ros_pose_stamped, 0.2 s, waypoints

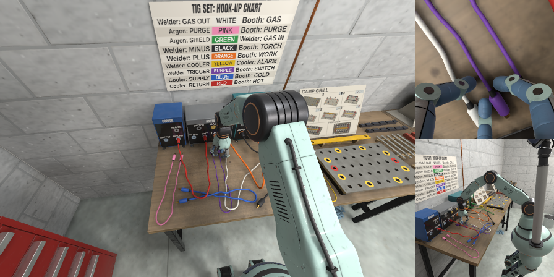R 562 56 16, 1 0 -100, 87 49 1, 26, tips 0 -21 146, 18 11 147, -18 11 146. Base. Head -8 46. Camera 52 199 685, 69 -10 -72, -14 -99 0
pose: {position: {x: 0.5616, y: 0.0561, z: 0.0161}, orientation: {x: 0.503, y: 0.864, z: 0.004, w: 0.003}}
gripper: {position: 0.0259}
thumb: {thumb_x: 0.0000, thumb_y: -0.0209, thumb_z: 0.1464}
index: {index_x: 0.0178, index_y: 0.0108, index_z: 0.1466}
middle: {middle_x: -0.0181, middle_y: 0.0109, middle_z: 0.1464}
base: {forward: 0.0000, left: 0.0000, turn_left: 0.000}
head: {pan: -0.138, tilt: 0.803}

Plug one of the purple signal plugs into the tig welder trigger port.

pose: {position: {x: 0.5618, y: 0.0562, z: 0.0163}, orientation: {x: 0.503, y: 0.864, z: 0.004, w: 0.003}}
thumb: {thumb_x: 0.0000, thumb_y: -0.0213, thumb_z: 0.1463}
index: {index_x: 0.0184, index_y: 0.0105, index_z: 0.1466}
middle: {middle_x: -0.0184, middle_y: 0.0104, middle_z: 0.1466}
